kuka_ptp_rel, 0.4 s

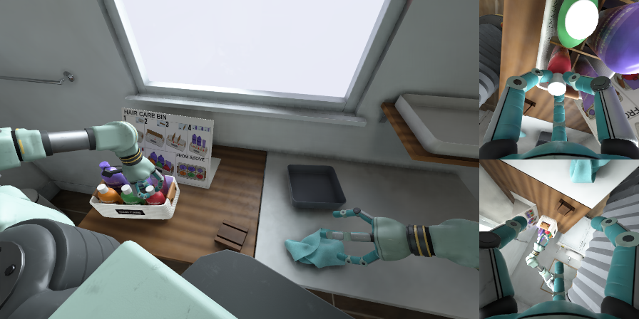R joints 62 51 -80 114 -89 53 23, 407 -67 215, -6 78 -62, -99 -12 -5, 105, tips 0 -60 147, 52 30 147, -52 30 146. L joints 104 95 -128 111 106 -81 -65, 287 521 145, -2 -5 -100, 25 97 -5, 20, tips 0 15 146, 17 -10 146, -17 -10 146. Torso joints 485. Base. Head 30 46. Camera 94 42 722, 60 35 -72, 50 -86 0

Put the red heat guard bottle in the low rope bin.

R: GRIP(104.7)
L: PTP_REL {A1 -0.02, A2 -0.01, A3 0.00, A4 -0.05, A5 0.02, A6 0.03, A7 -0.05}
L: GRIP(28.0)
L: SET_thumb({thumb_x 0.0, thumb_y 16.3, thumb_z 4.7})
L: SET_index({index_x 22.7, index_y -10.4, index_z 9.7})
L: SET_middle({middle_x -23.0, middle_y -10.2, middle_z 9.8})
